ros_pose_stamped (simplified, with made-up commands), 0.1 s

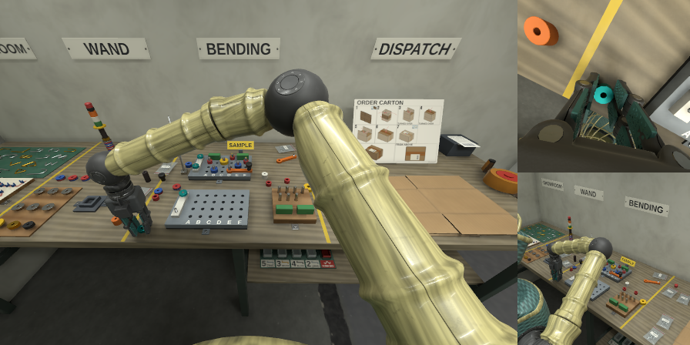R 489 438 803, 0 1 -100, 36 -93 0, 26. Base. Head 7 37. Camera 137 11 1321, 79 10 -60, 12 -99 0
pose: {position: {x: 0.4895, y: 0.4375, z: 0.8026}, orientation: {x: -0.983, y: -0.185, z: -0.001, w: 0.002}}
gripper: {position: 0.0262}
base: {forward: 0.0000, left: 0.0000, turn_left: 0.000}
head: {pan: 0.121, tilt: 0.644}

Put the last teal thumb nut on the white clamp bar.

pose: {position: {x: 0.4947, y: 0.4292, z: 0.8264}, orientation: {x: -0.977, y: -0.211, z: -0.005, w: 0.002}}
gripper: {position: 0.0001}
